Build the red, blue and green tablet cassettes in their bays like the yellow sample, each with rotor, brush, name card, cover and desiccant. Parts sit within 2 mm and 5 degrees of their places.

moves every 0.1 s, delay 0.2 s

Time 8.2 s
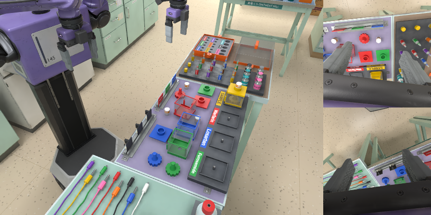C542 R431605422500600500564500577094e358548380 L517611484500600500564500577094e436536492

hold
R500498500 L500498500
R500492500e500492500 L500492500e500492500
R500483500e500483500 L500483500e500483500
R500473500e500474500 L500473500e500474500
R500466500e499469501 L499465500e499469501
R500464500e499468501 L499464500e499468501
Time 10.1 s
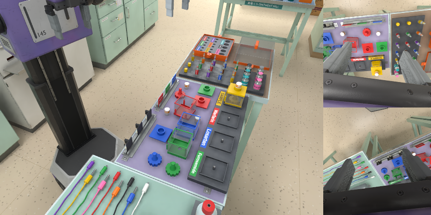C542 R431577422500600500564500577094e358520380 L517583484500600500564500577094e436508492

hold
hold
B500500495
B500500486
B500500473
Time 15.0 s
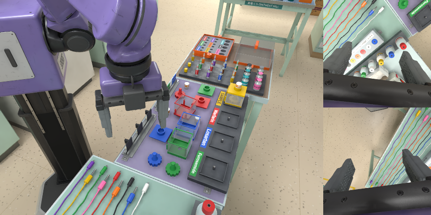C542 R386577328500600500596500527094e303520335 L493583331500600500596500527094e430508383

B500500583
B500500580
B500500575
B500500567
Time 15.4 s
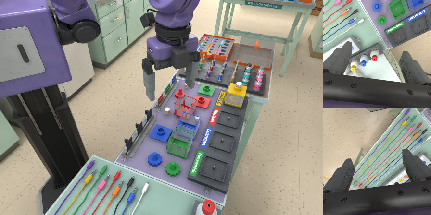C542 R407577333500600500588500548094e323520321 L509583361500600500587500549094e436508397

B500500557
R498500500 B500500545
L499500498 B500500532
B500500518
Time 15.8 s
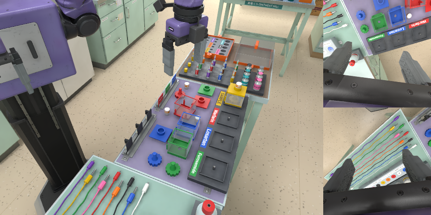C542 R420577340500600500578500562094e340520314 L517583384500600500578500562094e438508408

L498500497
R498500499
hold
hold
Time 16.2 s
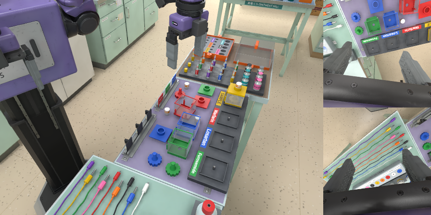C542 R422577341500600500576500565094e343520313 L517583388500600500576500565094e439508409

hold
hold
L501506504500499500492
L502514509500498500500
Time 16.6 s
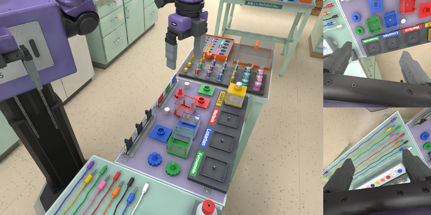C542 R422577341500600500576500565094e343520313 L517583388500600500576500565094e438508409

L503528517500497500500
L505540525500495500500
L507552533500494500500
L509559538500493500500e524507495
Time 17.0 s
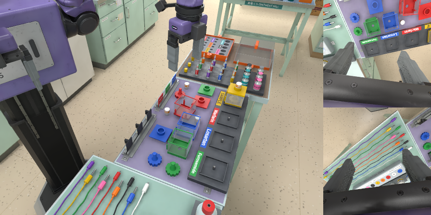C542 R421577341500600500576500565094e343520313 L518589392500600500575500567086e440508409

L509563540500492500500e529509495
L509565541500492500500e534512495
L508565542501492500500
L508565542501492499500
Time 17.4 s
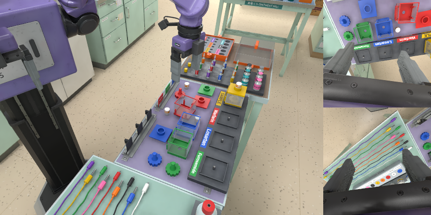C542 R422577341500600500576500565094e343520313 L521607403499600499569501572086e448510408

L509565542501492499500
L509566542500492499500
L509566542500492500500
L508565542500492500500e553528514
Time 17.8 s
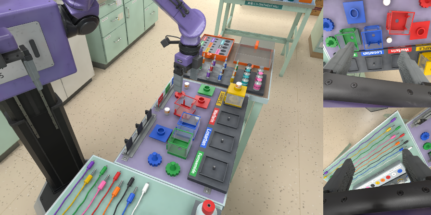C542 R422577341500600500576500565094e343520313 L523626415500600500563500577086e461515409

L508562540500492500500
L507557537500493499500
L506546530500494499500
L504535522
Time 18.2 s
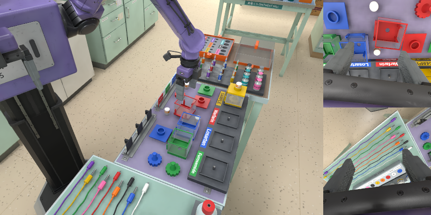C542 R422577341500600500576500565094e343520313 L526645427499600500557501582086e477523414

L503521514
hold
hold
hold
